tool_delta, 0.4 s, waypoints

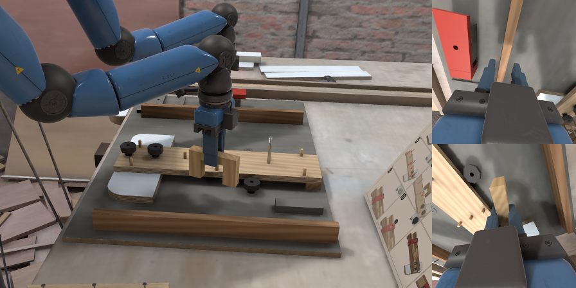R 5 497 904, 0 100 0, -43 0 -90, 21. L 27 518 1321, 0 100 0, -6 0 -100, 35. Base. Camera 1411, 1 46 89, 100 -2 0

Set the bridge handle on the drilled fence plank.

R439428478500500468479 L500500500500500500501 B500500500
